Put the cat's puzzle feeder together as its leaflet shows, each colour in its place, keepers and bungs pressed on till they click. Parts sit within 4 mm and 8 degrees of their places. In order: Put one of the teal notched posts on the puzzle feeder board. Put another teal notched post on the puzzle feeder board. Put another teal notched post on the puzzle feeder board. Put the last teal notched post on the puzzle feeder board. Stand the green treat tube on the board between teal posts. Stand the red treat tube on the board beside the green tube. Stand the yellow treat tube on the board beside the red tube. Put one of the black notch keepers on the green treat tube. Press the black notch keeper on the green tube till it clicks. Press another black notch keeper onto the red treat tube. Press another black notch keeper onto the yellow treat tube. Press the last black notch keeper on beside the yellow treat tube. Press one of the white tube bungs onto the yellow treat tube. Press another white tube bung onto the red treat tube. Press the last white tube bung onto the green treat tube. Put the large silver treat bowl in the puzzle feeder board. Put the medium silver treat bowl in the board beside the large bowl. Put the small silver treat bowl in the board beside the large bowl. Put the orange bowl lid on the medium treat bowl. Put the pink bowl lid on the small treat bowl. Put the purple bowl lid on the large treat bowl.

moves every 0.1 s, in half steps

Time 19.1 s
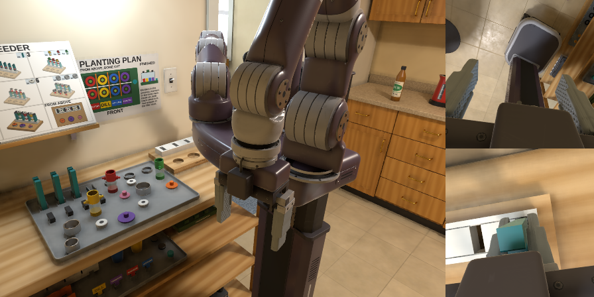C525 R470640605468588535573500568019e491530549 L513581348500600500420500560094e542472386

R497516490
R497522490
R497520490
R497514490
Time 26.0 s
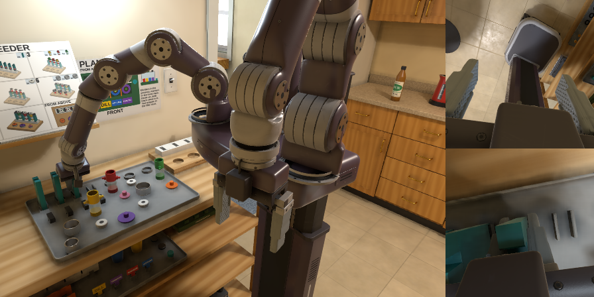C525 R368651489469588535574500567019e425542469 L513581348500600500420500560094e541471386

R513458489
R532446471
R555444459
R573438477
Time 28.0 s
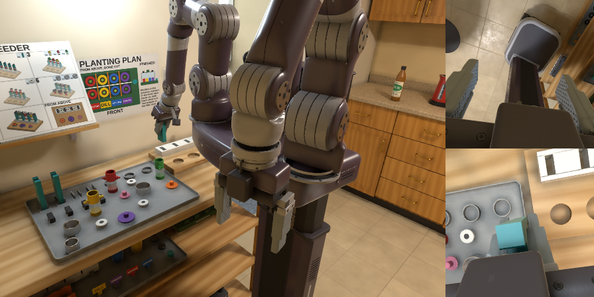C525 R440615538468588534573501568019e474500498 L513581348500600500420500560094e542472386

R571514597
R563524600
R557532601502500499500
R550540600
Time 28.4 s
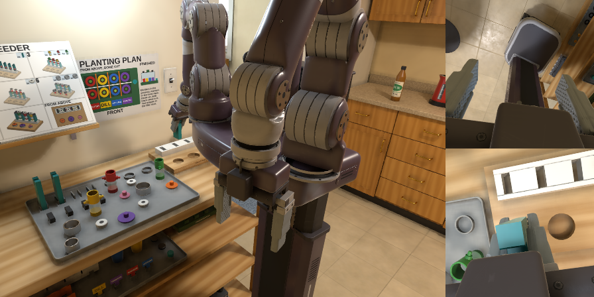C525 R454622561468589533573501568019e479504517 L513581348500600500420500560094e542472386

R545546598
R539550597
R538548595
R532538578
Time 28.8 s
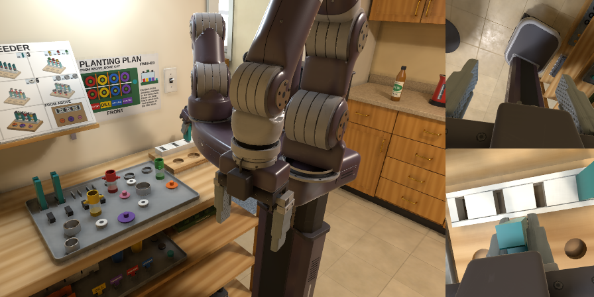C525 R462632581468589533573501568019e484516534 L513581348500600500420500560094e542472386

R526528556
R514514529
hold
R502496499
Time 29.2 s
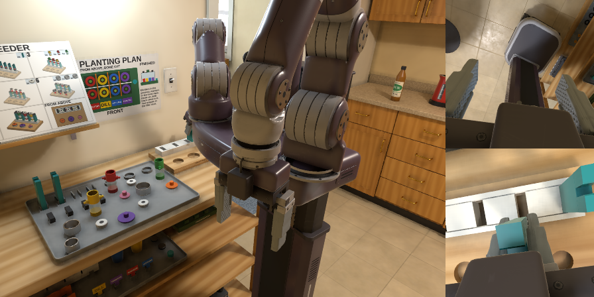C525 R464635586468588534574500568019e486521539 L513581348500600500420500560094e542472386

hold
hold
hold
hold
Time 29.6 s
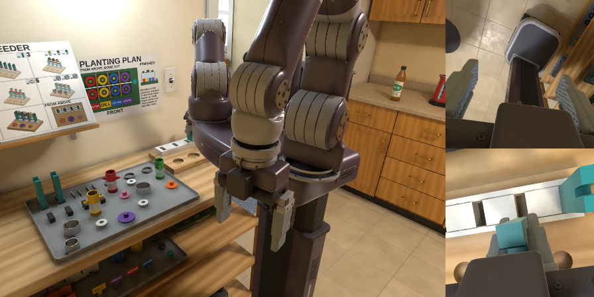C525 R465635587468588534574500568019e486521539 L513581348500600500420500560094e542472386

R500498496
R499498494
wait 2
R499496498
hold
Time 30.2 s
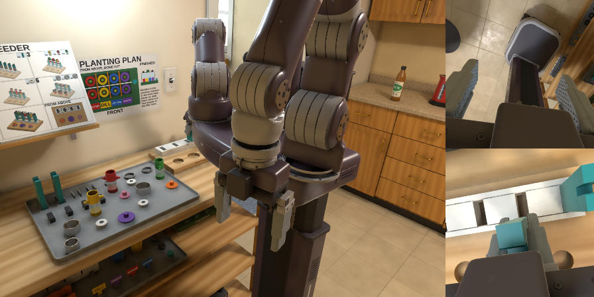C525 R464635586468588534574500568019e486521539 L513581348500600500420500560094e542472386

R492500506
R482504522
R475510530
R475514530500500500500
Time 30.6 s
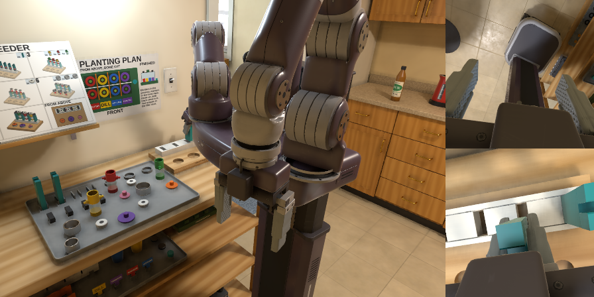C525 R461637590468588534574500568019e484523541 L513581348500600500420500560094e542472386

R482518522
R491518509500500500500
R498514501
hold
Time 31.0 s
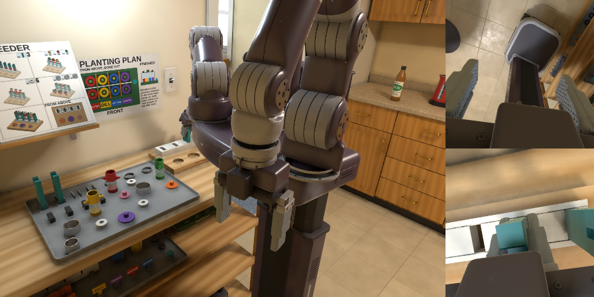C525 R459640594469589534574500568019e482527543 L513581348500600500420500560094e542472386

hold
hold
hold
R501506497
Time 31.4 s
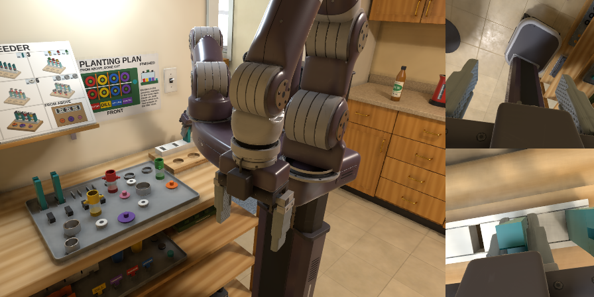C525 R459641594469589534574500568019e482528543 L513581348500600500420500560094e542472386

R500516496
R500518496
R501518497
R501512497
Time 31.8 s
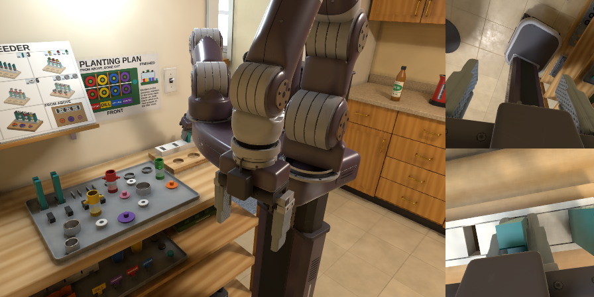C525 R459645594468589534574500568019e482531544 L513581348500600500420500560094e542472386

R501506497500500500514
R501500497500500500512
hold
hold
R502496495
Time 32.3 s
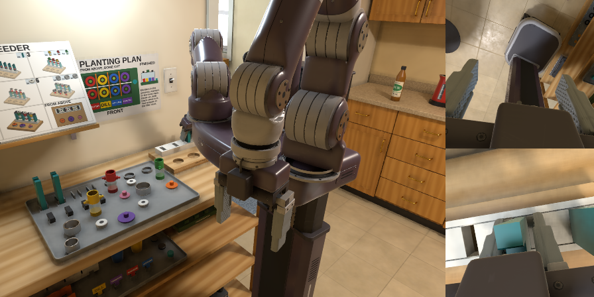C525 R459646594468589534574501568031e482532544 L513581348500600500420500560094e542472386

R516486479
R532474462
R541464444
R536460433
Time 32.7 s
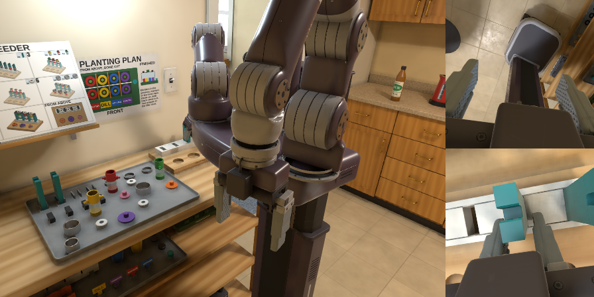C525 R464642587468589534574500568031e486526541 L513581348500600500420500560094e542472386

R497466421
R452474417
R428480413e449476434 Le500502500
R422482411e446480431
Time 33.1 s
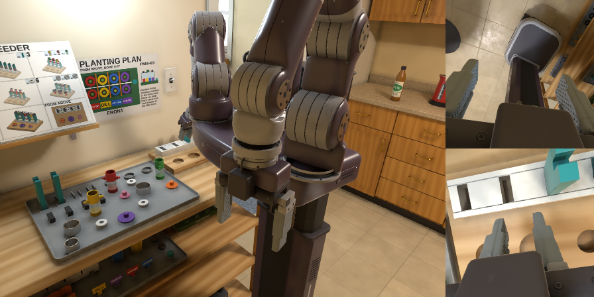C525 R458636571468589534574500568031e481519529 L514581348500600500420500560094e542472386

R422484411
R422484411
R422488411
R421492410
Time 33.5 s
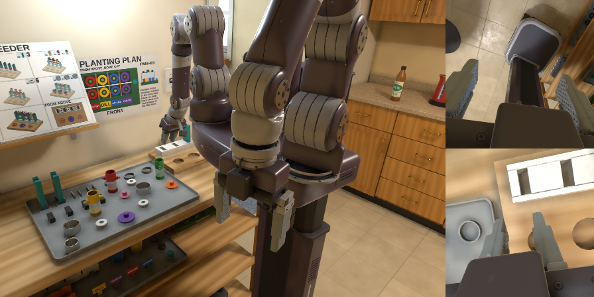C525 R442633552469589534574500567031e470515515 L513581348500600500420500560094e542472386

R422494411
R422496411501500502500
R422498411
R422498411
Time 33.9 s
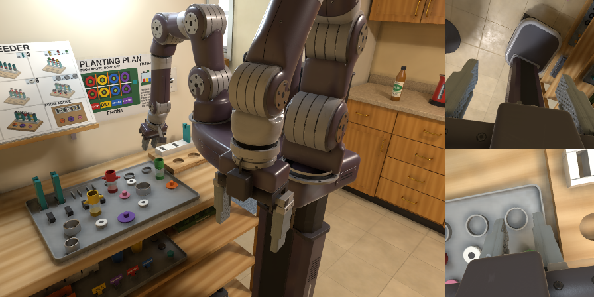C525 R426632534469588535574500567031e458514502 L513581348500600500420500560094e542472386

R421500410
R422500411
R420498412
R420498412
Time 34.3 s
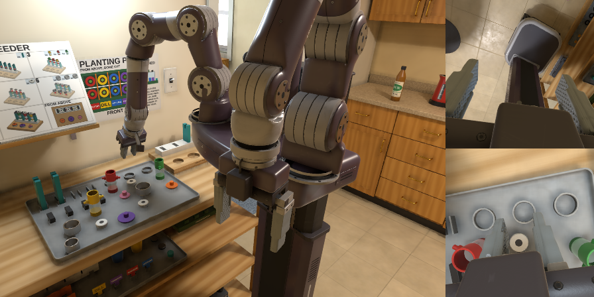C525 R410632516469588535574500567031e445514489 L513581348500600500420500560094e542472386

R422500411
R422502411
R422504411
R422508411
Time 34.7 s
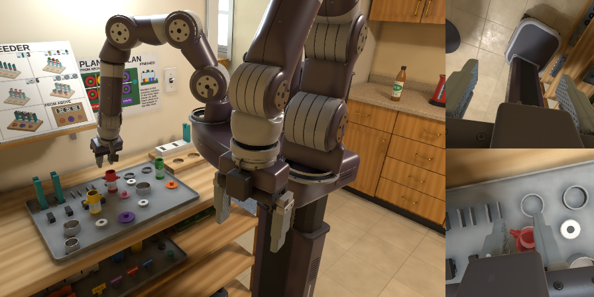C525 R393633498469588535574500567031e433516476 L513581348500600500420500560094e542472386

R423512413
R425514412
R425514412
R428514418
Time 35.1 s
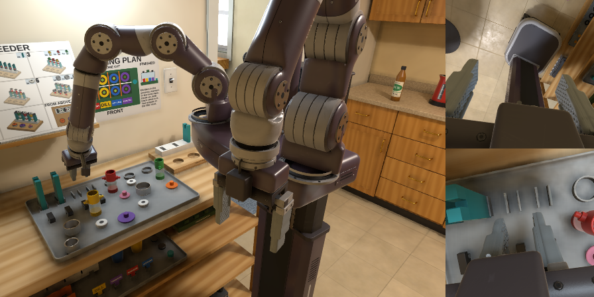C525 R377636480468588535574500567031e423522463 L513581348500600500420500560094e542472386

R441512431
R455508446
R477502471
R493500490500500500500
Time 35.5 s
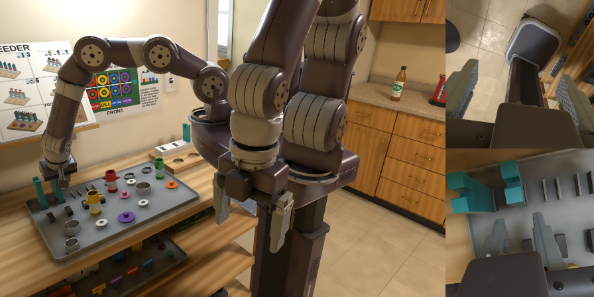C525 R368638469468588535574500567031e420527456 L513581348500600500420500560094e542472387

hold
hold
R491516513498498501500
R479534526
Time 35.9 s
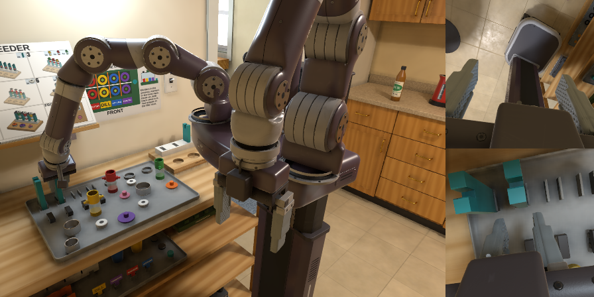C525 R367640469468588535574500567031e419529456 L513581348500600500420500560094e542472386

R475544535
R471544537498498501500
R473536536
R477524529
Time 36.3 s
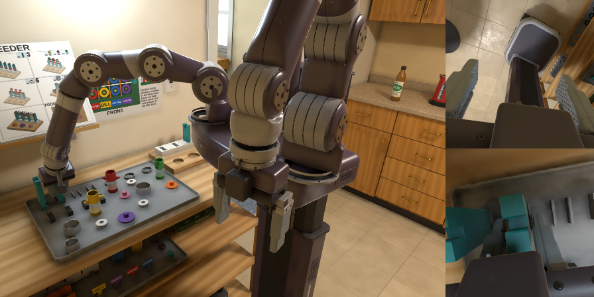C525 R360649477468589534573500568031e416539462 L513581348500600500420500560094e542472386

R485512519
R493502508
hold
hold
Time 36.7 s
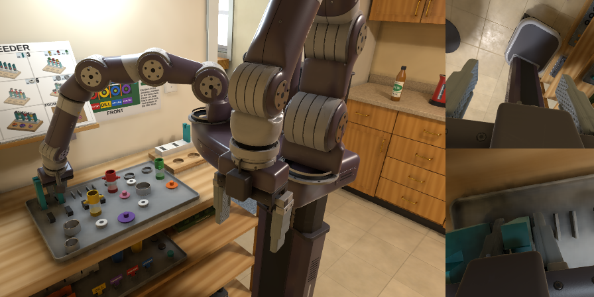C525 R358651479468589534573501568031e415542463 L513581348500600500420500560094e542472386

R503498501501500502469
R503498501
hold
R502498499500500500500
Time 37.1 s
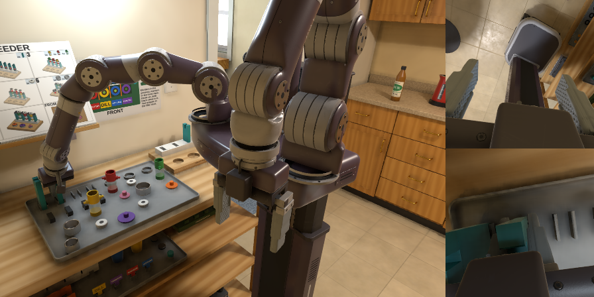C525 R358651479467588534573501568019e415542463 L513581348500600500420500560094e542472386

R502494499
R504478496
R511460490
R530450474
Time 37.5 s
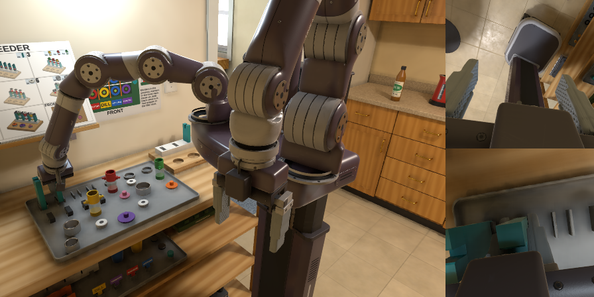C525 R359647479468588534573500568019e416538463 L513581348500600500420500560094e542472386

R550450462
R572448475
R586446502
R593446530
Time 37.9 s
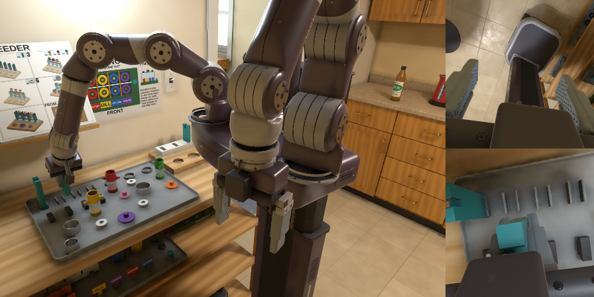C525 R372636474467588534573501569019e422523460 L513581348501600500420500560094e542472386

R593450548
R593454556
R590460560e558452540 Le500498500
R588466565
